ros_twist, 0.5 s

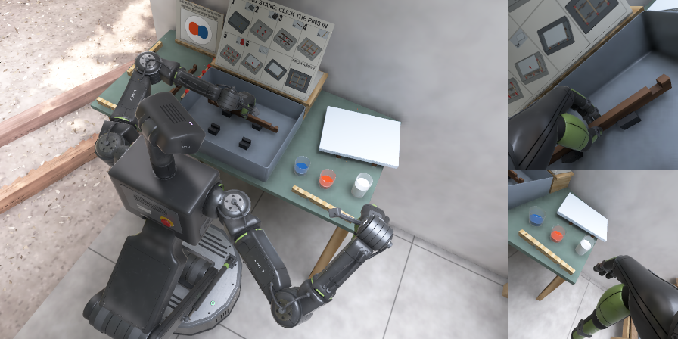R 156 -570 1008, 0 0 -100, 100 0 0, 96, tips 15 -12 123, 21 106 124, 4 106 125, -13 107 122, -28 104 102. L 503 -25 851, 9 0 -100, -100 3 -9, 5, tips 15 -36 123, 23 -56 125, 6 -56 125, -10 -43 56, -22 -42 51. Base. Camera -415 -462 2002, 51 21 -84, 46 -89 6

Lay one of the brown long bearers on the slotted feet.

right_twist: {linear: {x: 0.000, y: 0.000, z: 0.000}, angular: {x: 0.00, y: 0.00, z: 0.00}}
right_gripper: {position: 0.096}
right_thumb: {thumb_x: 0.000, thumb_y: 0.000, thumb_z: 0.000}
right_index: {index_x: 0.000, index_y: 0.000, index_z: 0.000}
right_middle: {middle_x: 0.000, middle_y: 0.000, middle_z: 0.000}
right_ring: {ring_x: 0.000, ring_y: 0.000, ring_z: 0.000}
right_little: {little_x: 0.000, little_y: 0.000, little_z: 0.000}
left_twist: {linear: {x: 0.004, y: -0.001, z: -0.008}, angular: {x: 0.00, y: 0.00, z: 0.00}}
left_gripper: {position: 0.000}
left_thumb: {thumb_x: 0.000, thumb_y: 0.000, thumb_z: 0.000}
left_index: {index_x: 0.000, index_y: 0.000, index_z: 0.000}
left_middle: {middle_x: 0.000, middle_y: 0.000, middle_z: 0.000}
left_ring: {ring_x: 0.000, ring_y: 0.000, ring_z: 0.000}
left_little: {little_x: 0.000, little_y: 0.000, little_z: 0.000}
cmd_vel: {linear: {x: 0.000, y: 0.000}, angular: {z: 0.000}}
